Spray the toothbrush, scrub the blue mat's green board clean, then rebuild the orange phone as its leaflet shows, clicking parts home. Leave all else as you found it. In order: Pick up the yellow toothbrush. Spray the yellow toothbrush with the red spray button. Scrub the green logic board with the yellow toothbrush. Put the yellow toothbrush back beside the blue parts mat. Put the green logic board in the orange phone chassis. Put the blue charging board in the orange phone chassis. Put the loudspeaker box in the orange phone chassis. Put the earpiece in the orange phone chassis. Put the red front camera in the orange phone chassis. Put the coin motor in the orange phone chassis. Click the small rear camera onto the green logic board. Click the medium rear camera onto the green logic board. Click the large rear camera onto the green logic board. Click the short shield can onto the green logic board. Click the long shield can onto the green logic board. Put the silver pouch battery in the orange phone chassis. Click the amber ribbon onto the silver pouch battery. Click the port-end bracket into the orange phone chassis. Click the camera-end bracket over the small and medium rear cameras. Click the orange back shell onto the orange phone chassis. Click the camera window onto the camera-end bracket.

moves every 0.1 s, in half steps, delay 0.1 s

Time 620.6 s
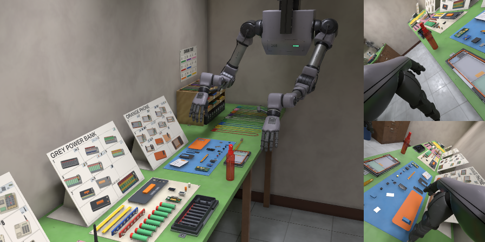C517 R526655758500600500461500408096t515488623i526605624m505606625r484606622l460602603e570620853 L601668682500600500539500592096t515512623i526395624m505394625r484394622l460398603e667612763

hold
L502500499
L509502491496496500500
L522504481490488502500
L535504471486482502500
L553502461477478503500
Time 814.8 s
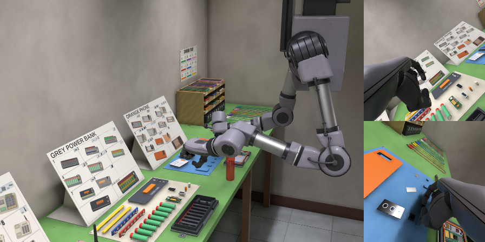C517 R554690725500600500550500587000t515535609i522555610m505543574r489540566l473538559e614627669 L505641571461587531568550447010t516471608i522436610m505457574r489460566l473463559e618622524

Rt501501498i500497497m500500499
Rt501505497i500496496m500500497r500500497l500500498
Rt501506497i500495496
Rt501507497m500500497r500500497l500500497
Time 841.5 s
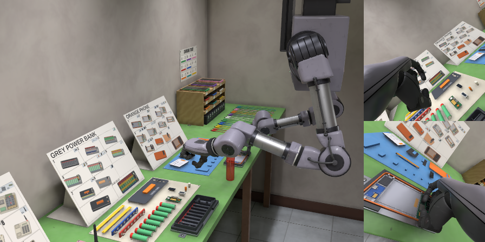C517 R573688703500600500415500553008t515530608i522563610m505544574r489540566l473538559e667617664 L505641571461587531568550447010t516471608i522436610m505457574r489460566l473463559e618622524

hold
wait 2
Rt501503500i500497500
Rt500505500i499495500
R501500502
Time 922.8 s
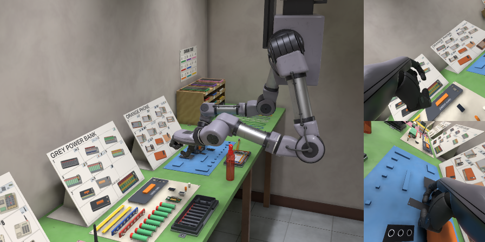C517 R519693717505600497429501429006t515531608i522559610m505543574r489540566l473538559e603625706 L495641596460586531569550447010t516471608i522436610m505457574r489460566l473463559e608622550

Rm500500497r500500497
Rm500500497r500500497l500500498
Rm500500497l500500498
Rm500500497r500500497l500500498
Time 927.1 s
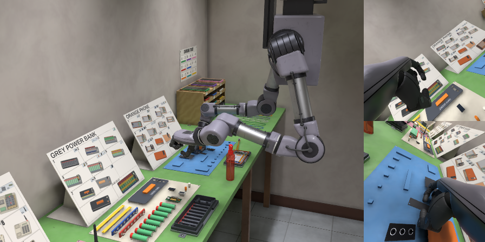C517 R520693717505600497430501429008t516530608i522562609m505543574r489540566l473538560e604625706 L495641596460586531569550447010t516471608i522436610m505457574r489460566l473463559e608622550

Ri500496501
Rt499503500i499496500
Rt500503500i500495500
Rt499500500i500499500
Rt500502499i500497499m500500498r500500499l500500498
Rt500503499m500500497r500500497
Rt500504499i500496499m500500497l500500497
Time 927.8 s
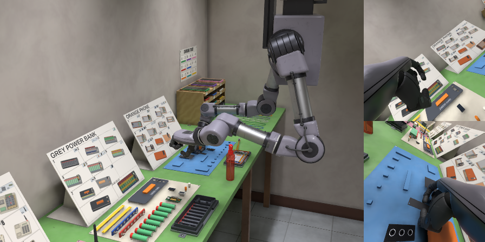C517 R520693717505600497430501429006t516531608i522559609m505543574r489540566l473538559e604625706 L495641596460586531569550447010t516471608i522436610m505457574r489460566l473463559e608622550

Rm500500497r500500497
Rm500500497r500500497l500500498
Rm500500497l500500498
Rt500505499m500500497r500500497l500500498
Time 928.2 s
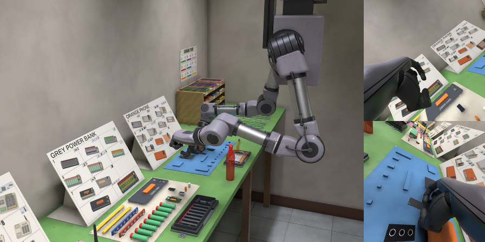C517 R520693717505600497430501429006t516531607i522559609m505544570r489540562l473538556e604625706 L495641596460586531569550447010t516471608i522436610m505457574r489460566l473463559e608622550

Rt501507498i500493497m500500497l500500498
Rm500500497r500501497l500501498
Rm500500497l500501498
Rr500501498l500501498
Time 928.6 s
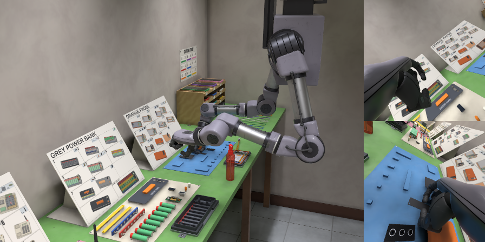C517 R520693717505600497430501429006t516531607i522559609m505544566r488541558l473538554e604625706 L495641596460586531569550447010t516471608i522436610m505457574r489460566l473463559e608622550

hold
Rm500501499r500501499l500501499
hold
Rt500505499i499495499m500501499r500501499l500501499
Rt500504499i500496499
R504508500t500503500r500500501
R504506500i500497500m500500501l500500501
R504504500m500499502r500499502l500499502
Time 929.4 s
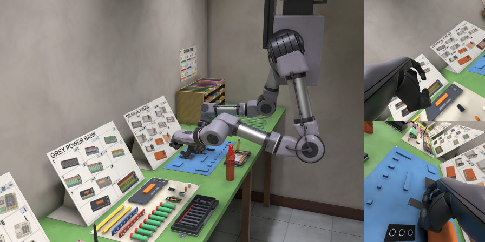C517 R520693717505600497430501429006t516531608i522559609m505545563r488543556l472540551e604625706 L495641596460586531569550447010t516471608i522436610m505457574r489460566l473463559e608622550

R504502500t500502500m500499503r500499502
R505502502i500498499m500499503r500499502l500499502
R504500500r500499502
R503498501m500500502r500500502l500500502
R500496500
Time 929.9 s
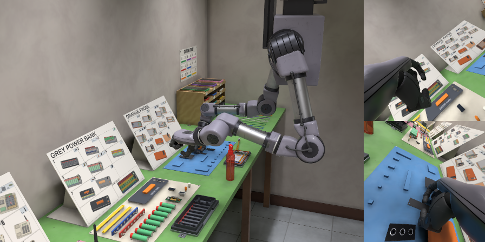C517 R520693717505600497430501429006t516531608i522559609m505544567r488541559l473539553e604625706 L495641596460586531569550447010t516471608i522436610m505457574r489460566l473463559e608622550

R500494500r500500501
Rm500500501
R500498500
Rr500500501
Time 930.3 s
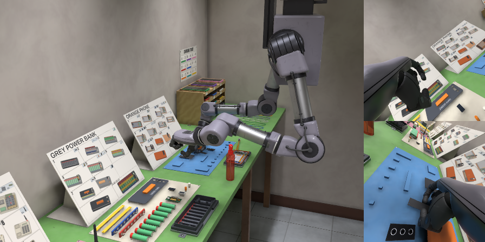C517 R520692717505600497430501429006t516531608i522559609m505544568r488541560l473539555e604625707 L495641596460587531569550447010t516471608i522436610m505457574r489460566l473463559e608622550

hold
hold
R500492500
R502482499
R513470490500498500500
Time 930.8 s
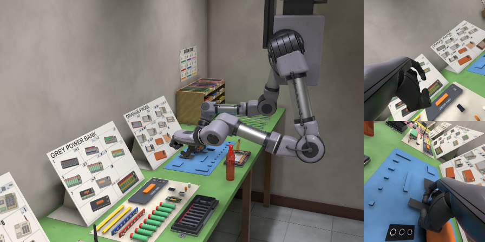C517 R520690717505600497430501429006t516531608i522559609m505544568r488541561l473539555e604625707 L495641596460587531569550447010t516471608i522436610m505457574r489460566l473463559e608622550

R526462475500496500500
R542472462500494500500
R551488451500492500500
R553500448497492499500
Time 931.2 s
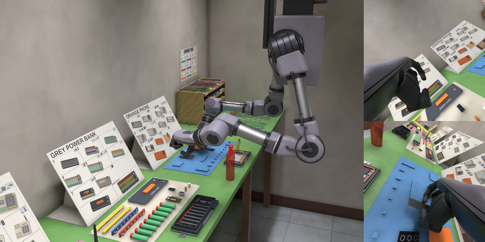C517 R527684711505600498432501426006t516531608i522559609m505544568r488541561l473539555e612626705 L495641596460587531569550447010t516471608i522436610m505457574r489460566l473463559e608622550

R552502450497492499500
R554500450500492500500
R554500450500492500500
R552500450500492500500
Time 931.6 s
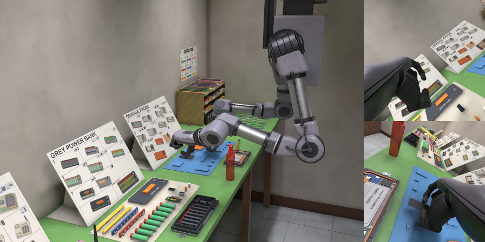C517 R538684700505600498437501422006t516531608i522559609m505544568r488541561l473539555e623627697 L495641596461587531569550447010t516471608i522436610m505457574r489460566l473463559e608622550

R552500450499492498500
R552500450499492498500
R552500450500494500500
R552502450500494500500
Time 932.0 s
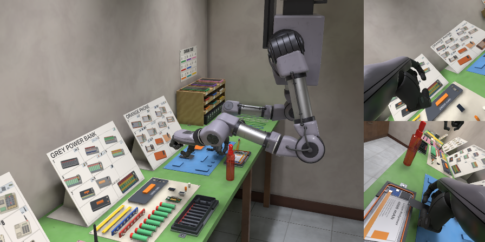C517 R549684689505600498441501419006t516531608i522559609m505544568r488541561l473539555e632626686 L495641596460587531569550447010t516471608i522436610m505457574r489460566l473463559e608622550

R551504451499492498500
R539508461
R528512474500496500500
R514512487
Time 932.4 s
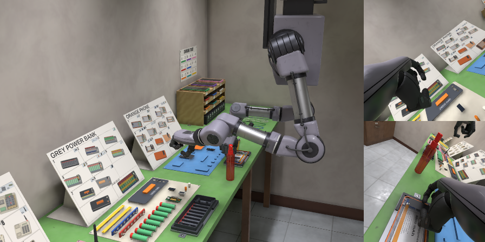C517 R559685680505600498445501417006t516531608i522559609m505544568r488541561l473539555e639623674 L495641596460587531569550447010t516471608i522436610m505457574r489460566l473463559e608622550

R503510497
hold
hold
hold
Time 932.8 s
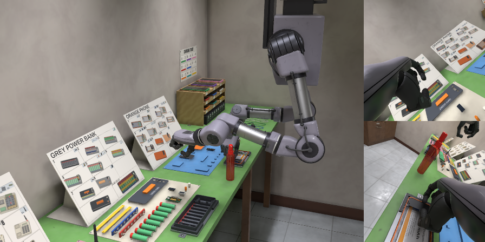C517 R560687679505600498445501416006t516531608i522559609m505544568r488541561l473539555e640623672 L495641596460587531569550447010t516471608i522436610m505457574r489460566l473463559e608622550

R500506500
R497512499
R497512499
hold
R501502502
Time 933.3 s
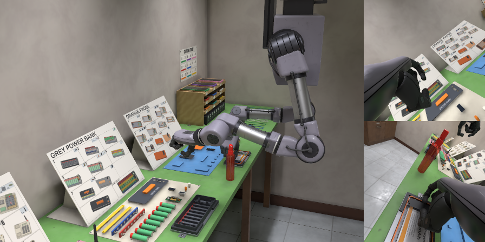C517 R560689679505600498445501416006t516531608i522559609m505544568r488541561l473539555e640623673 L495641596460587531569550447010t516471608i522436610m505457574r489460566l473463559e608622550

hold
hold
hold
Rt500501500i500499500
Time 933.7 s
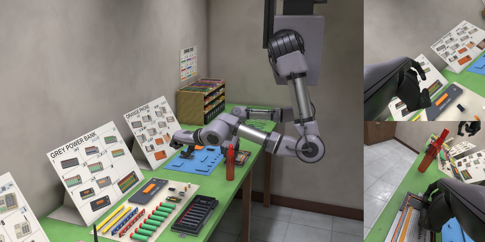C517 R560689679505600498445501416006t516531608i522559609m505544568r488541561l473539555e640623673 L495641596460587531569550447010t516471608i522436610m505457574r489460566l473463559e608622550

Rt500499500i500499500
Ri500501500
hold
Rt500498500i500503500m500500501
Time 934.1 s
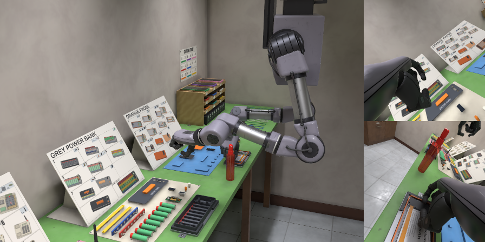C517 R560689679505600498445501416007t515530608i522559609m505544568r488541561l473539555e640623673 L495641596460587531569550447010t516471608i522436610m505457574r489460566l473463559e608622550

Ri500504500m500500503r500499502l500499502
Rt500499500i500504500m500500504r500499504l500499503
Rm500500504l500499504
R500498500
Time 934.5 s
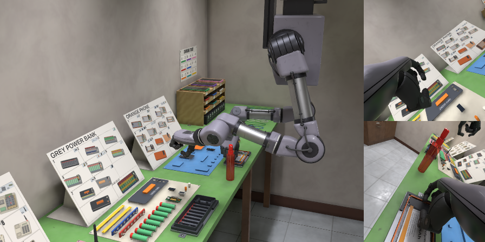C517 R560689679505600498445501416010t515529608i522564609m505544572r489540564l473538557e640623673 L495641596460587531569550447010t516471608i522436610m505457574r489460566l473463559e608622550

R499496498r500500501
R499494498m500500501
R500490500
R501490502
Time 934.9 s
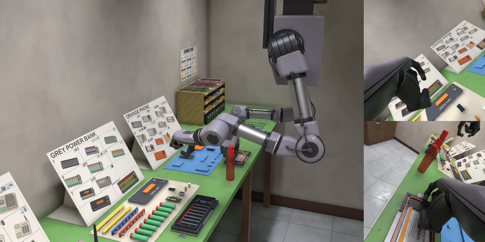C517 R559688679505600498445501416010t515528608i522564609m505544574r489540566l473538559e640623672 L495641596460587531569550447010t516471608i522436610m505457574r489460566l473463559e608622550

hold
hold
hold
R500500500501500502500t500504500i500497500
R503502501502500504500t500505500i500495500
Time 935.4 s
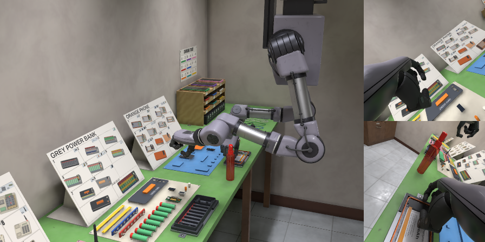C517 R560687679505600498445501416010t515529608i522564609m505544574r489540566l473538559e640623673 L495641596460587531569550447010t516471608i522436610m505457574r489460566l473463559e608622550

R504502500502500505500
R505502502502500505500t500503500i500495500
R505500502501500506500i500495500
Rt500502500i500495500
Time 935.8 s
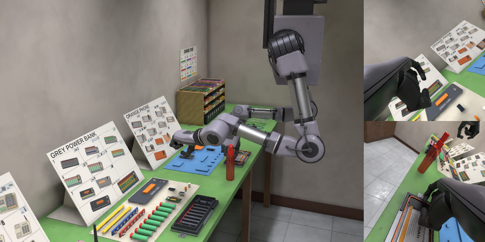C517 R560687679502600500445501416003t515533608i522559609m505544574r489540566l473538559e642622672 L495641596460587531569550447010t516471608i522436610m505457574r489460566l473463559e608622550

R501500502501500502500t500503500i500495500
R500502500t500504500i500495500
R500506500t500504500i500496500
R502510499t500504500
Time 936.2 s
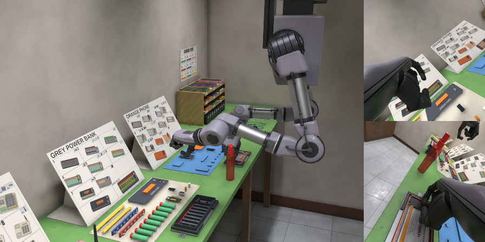C517 R561687680500600500445500416000t516537609i521551610m505544574r489540566l473538559e643622672 L495641596460587531569550447010t516471608i522436610m505457574r489460566l473463559e608622550

R500512500t500504500
R499512498t500505500
R499514498t501503499i500496498
R499518498t501507496i499492495m500500497r500500498l500500498
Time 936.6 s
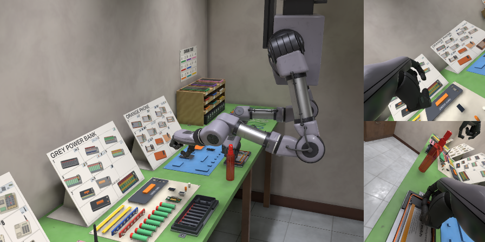C517 R561689680500600500445500416000t515540608i521551609m505544574r489540566l473538559e643622673 L495641596460586531569550447010t516471608i522436610m505457574r489460566l473463559e608622550

R500520500t502511494i499488492r500500497
R502522499m500500497l500500497
Rm500500497r500500497
Rm500500497r500500497l500500498
